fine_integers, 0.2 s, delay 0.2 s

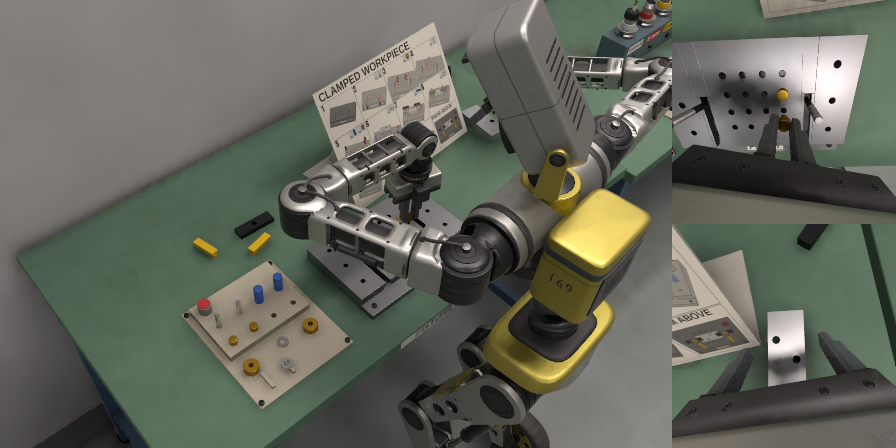R 433 -428 56, 50 -1 -87, -2 -100 0, 93. L 313 22 90, 0 0 -100, -34 -94 0, 17. Base. Camera -303 875 1185, 48 -48 -74, -71 -71 1
43258,-42780,5551,30329,-317,8085,9257,31275,2222,9022,-30936,5359,56,1656,0,0,0

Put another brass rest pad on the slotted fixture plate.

43249,-42796,5553,30332,-318,8096,9257,31248,2310,7056,-30961,5367,16,0,-3,3,2
